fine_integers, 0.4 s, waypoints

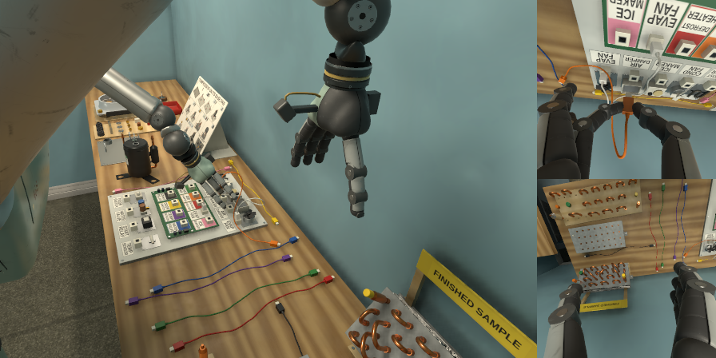R 539 -146 523, 0 0 -100, 0 100 0, 126, tips 0 -75 145, 23 74 147, 0 74 147, -23 74 147. L 515 444 138, 53 8 -84, -14 99 0, 9, tips 0 16 143, 23 -77 146, 0 -10 144, -23 -83 143. Base. Camera 262 -538 807, 34 78 -53, 92 -38 5
53886,-14627,52262,-14,-31411,15,12610,0,-7531,14509,2303,7364,14673,0,7364,14673,-2303,7365,14673,51542,44369,13754,-1762,25658,537,853,0,1603,14326,2303,-7676,14595,0,-1020,14423,-2303,-8338,14347,0,0,0

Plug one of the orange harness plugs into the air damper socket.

54037,-14734,52232,-16,-31411,4,12610,0,-7528,14510,2303,7360,14675,0,7360,14675,-2303,7360,14675,54006,46172,9354,-738,25381,356,0,0,-2371,11540,2303,-7741,14575,0,3984,9427,-2303,-8841,13992,1,23,3
